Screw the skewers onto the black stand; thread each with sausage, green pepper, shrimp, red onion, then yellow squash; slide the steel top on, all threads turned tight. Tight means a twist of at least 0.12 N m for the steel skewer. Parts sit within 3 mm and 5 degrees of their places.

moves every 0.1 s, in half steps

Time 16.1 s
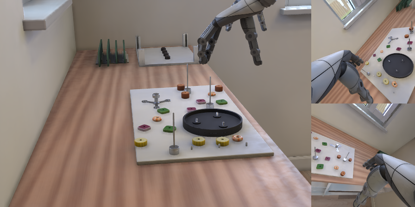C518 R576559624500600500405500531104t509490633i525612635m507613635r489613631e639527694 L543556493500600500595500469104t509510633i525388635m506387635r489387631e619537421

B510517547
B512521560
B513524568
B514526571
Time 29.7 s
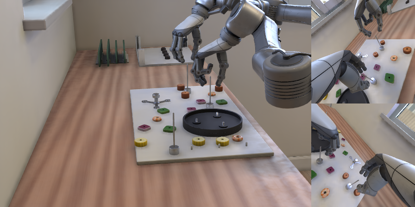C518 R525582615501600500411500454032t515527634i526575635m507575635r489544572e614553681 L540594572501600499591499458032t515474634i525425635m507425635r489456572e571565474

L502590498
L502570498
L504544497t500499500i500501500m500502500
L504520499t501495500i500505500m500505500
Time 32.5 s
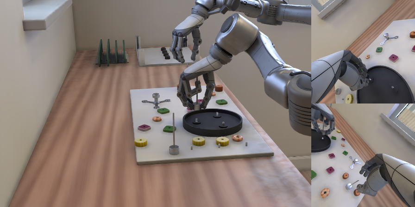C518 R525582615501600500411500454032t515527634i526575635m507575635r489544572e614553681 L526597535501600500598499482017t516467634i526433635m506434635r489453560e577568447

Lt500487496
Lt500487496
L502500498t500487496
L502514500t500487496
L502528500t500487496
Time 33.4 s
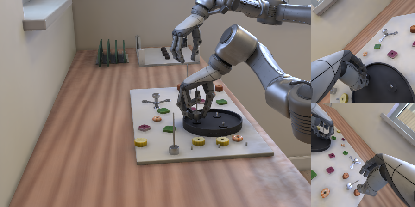C518 R525582615501600500411500454032t515527634i526575635m507575635r489544572e614553681 L526605535501600499598499482017t516467634i526434635m506434635r489453560e578573447

L504510497t499487496
Lt499487496
Lt499487496
Lt499487496
L502500500502504500500t499485495i499508497m500507497
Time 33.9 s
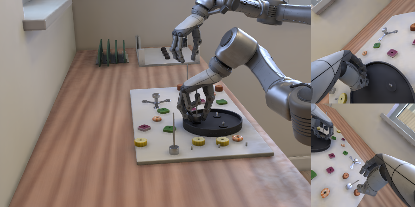C518 R525582615501600500411500454032t515527634i526575635m507575635r489544572e614553681 L526606535501600499598499482017t516467634i526434635m506434635r489453560e579574447

L502500500502520502500t500481494i498510497m500509497
L504500497500544502500t500480494
L504500497500570500500t500479493i498510497m500509497
L504500497502590498500t500480493
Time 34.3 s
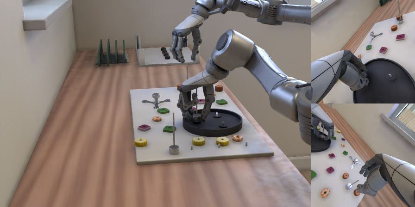C518 R525582615500600500411500454032t515527634i526575635m507575635r489544572e614553681 L526606535500600499585499447016t516466634i525434635m507434635r489453560e580572442

L504500497502600500500t500480493
L504500497502604500500t500480493m500510496
L502500498502604500500t500480494
L502500498502602500500t499480494
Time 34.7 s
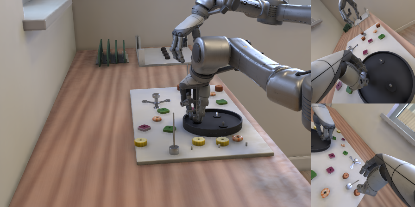C518 R525582615500600500411500454032t515527634i526575635m507575635r489544572e614553681 L526606535500600499526499404016t516466634i525434635m507434635r489453560e580564438

L502498498502602498500t499480493
L502498498500604498500t499480493
L502498498500604498500t499480493
L502498498500604498500t499480493
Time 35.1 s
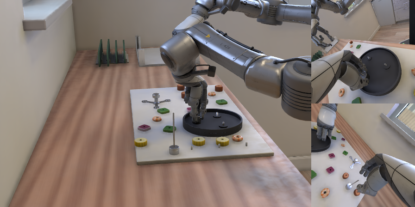C518 R525582615500600500411501454032t515527634i526575635m507575635r489544572e614553681 L526606535499600500454499411016t516466634i526434635m507434635r489453560e575561451

L502498498500602498500t499480493
L502498498498600500500t499480493
L502498498498584500500t499480493e484468613
L502498498498562498500t499485495i499508497m499507497e492458589
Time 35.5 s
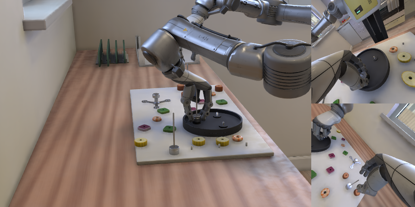C518 R525582615501600500411501454032t515527634i526575635m507575635r489544572e614553681 L526606535499600501410500457016t516466634i526434635m507434635r489453560e570557473

L502498498498534498500t500495499i500503499m500502499
Lt500501500i500499500m500499500
L502498498498502500500
L502498498498498500500t500501500i499499500m500499500
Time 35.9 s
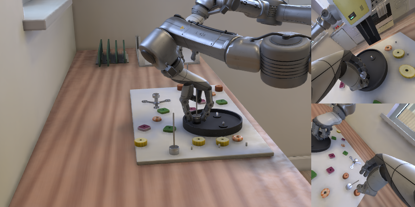C518 R525582615500600500411500454032t515527634i526575635m507575635r489544572e614553681 L526606535499600501406500466020t516468634i526432635m507432635r489453560e570553478

L504498497498478500500
L504500497498452500500t500503500i500497500m500497500
L504500497500422498500t499504500i500496500m500496500e509514414
L502498498500398498500
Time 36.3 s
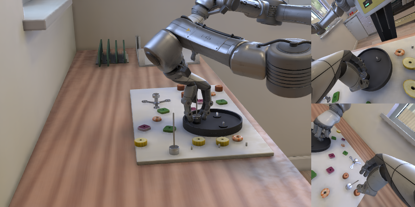C518 R525582615501600500411500454032t515527634i526575635m507575635r489544572e614553681 L526606535499600499428499431026t515471634i526429635m507429636r489453560e571555467

L502498498500388500500t500501500r500502504
L504498499502386500500m500499500r500503507e530502386
L502498500502388500500r500503507
L502498498502390500500r500501506
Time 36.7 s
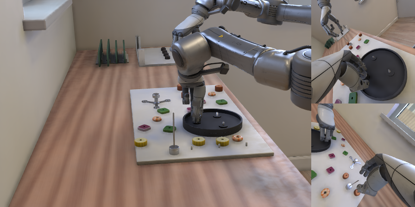C518 R525582615501600500411500454032t515527634i526575635m507575635r489544572e614553681 L526606535499600498501498400028t515472634i526428636m507427636r489456567e576555443

L504500499502394500500r500500504e523498444
L504498499504396499500r500500503e518534468
L504500501502394500500
L502498500502388500500
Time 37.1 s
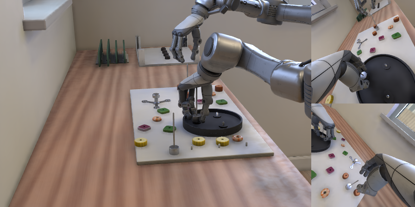C518 R525582615501600500411501454032t515527634i526575635m507575635r489544572e614553681 L526606535501600499570499429028t515471634i526427636m507427636r489456571e580558436

L502500500500386502500r500500501
L500498500500386502500
L502498500500386500500e472514581
L502498498498386500500i500501500m500501500e469502596
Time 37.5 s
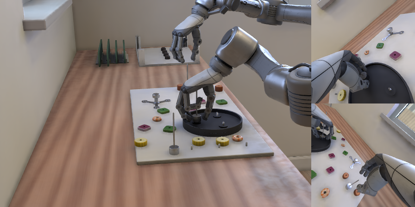C518 R525582615501600500411501454032t515527634i526575635m507575635r489544572e614553681 L526606535501600502600499503028t515471634i526428636m507427636r489456571e576564446

L502498498496402501500t501496500i500505500m500505500e472486592
L502500498496424501500m500506500e478468572
L503498495498454500500t501496500i500506500m500506500e486462542
L503498495498480498500t501496500i500506499m500501499
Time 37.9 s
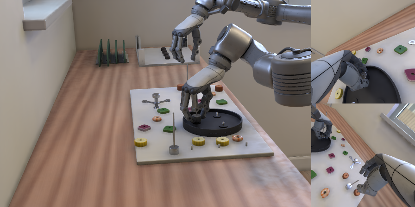C518 R525582615501600500411500454032t515527634i526575635m507575635r489544572e614553681 L526606535500600501588500548020t515469634i526433636m507432636r489456571e572559460

Lt500501500i500503500
Lt500494499i499503499m499505498r500500499
Lt501487496i498506498m499509497r500500497
L504498497500516500500t501484495i498507497
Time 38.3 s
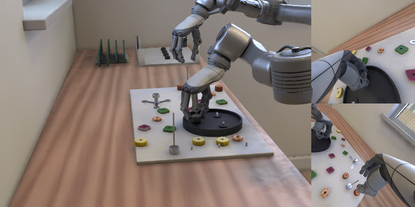C518 R525582615501600500411500454032t515527634i526575635m507575635r489544572e614553681 L526606535501600500588499548018t516467634i525434636m506433635r489456570e572558461

L504498497500540500500t501485495i499508497m500508497r500500497
L504498497500570500500t501485495i499509497m500508497r500500497
L502498498502594500500t501483495i499510497m500509497r500500497e520488420
L504498497502610500500t501481494i498511496m500510496r500500497
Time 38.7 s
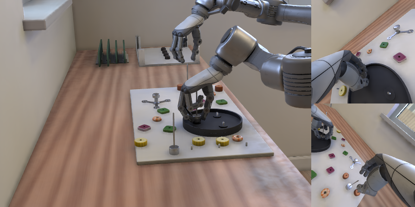C518 R525582615500600500411500454032t515527634i526575635m507575635r489544572e614553681 L526606535501600499600499495017t516467634i526434635m507434635r489456566e574556449

L504498497502614500500t501480493r500499497
L504498497502614500500t501480493r500499497e526478436
L504498497504614499500t501480493r500499497
L504498497504610499500t501480493r500499497
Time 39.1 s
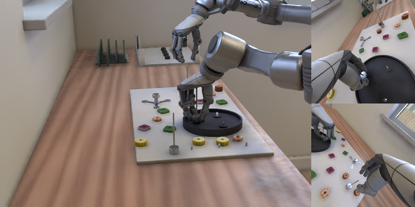C518 R525582615501600500411500454032t515527634i526575635m507575635r489544572e614553681 L526606535501600498564498423016t516466634i526434635m507434635r489455562e579551436

Re493504497 L501498496502600500500t501480494i498511497e495454507
L499498496502596500500t501480494r500499498
L500498498502596500500t501480493r500499499e479508545
L502498498502600498500t501480493i498512496
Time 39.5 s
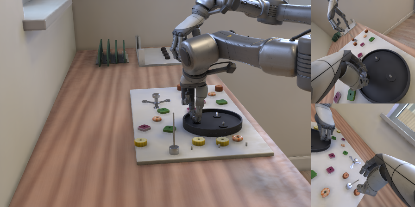C518 R525582615500600500411500454032t515527634i526575635m507575635r489544572e614553681 L526606535499600498499498400016t516466634i526434635m507434635r489454560e577546440

L502498498502606498500t501480493
L502498500502612498500t501481493e465524617
L502498500500614498500t501481493
L502498500498610498500t501480493
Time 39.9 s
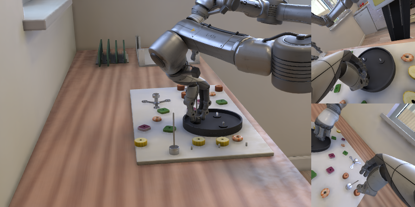C518 R525582615501600500411501454032t515527634i526575635m507575635r489544572e614552681 L526606535499600500428499431016t516466634i526434635m507434635r489454560e571551460

L502496500498592498500t501480493
L502496500498568498500t500485495i498509497m499507497
L504496497498538500500t500495499i499503499m500503499
L504496497498514500500t500501500i500499500m500499500
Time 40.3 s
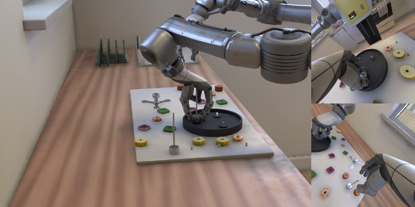C518 R525582615501600500411501454032t515527634i526575635m507575635r489544572e614552681 L526606535499600501406499466018t516467634i526433635m507433635r489454560e570551477

hold
L502498500498498498500i500499500m500499500
L504498499500478500500t500501500m500499500e499496486
L504498499500452500500t500503500i500497500m500497500
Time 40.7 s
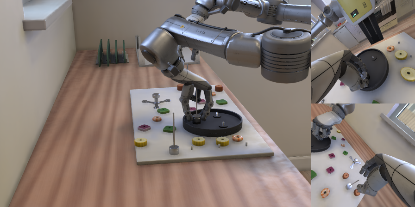C518 R525582615501600500411500454032t515527634i526575635m507575635r489544572e614552681 L526606535499600500410499456021t515469634i526432636m507432636r489454560e570550476

L504498497500422500500t499503500i500497500
L502498498500398500500e514506389
L503498495500388500500t500501500i500498500m500498500r500501504e524492377
L504498497502388500500r500503507
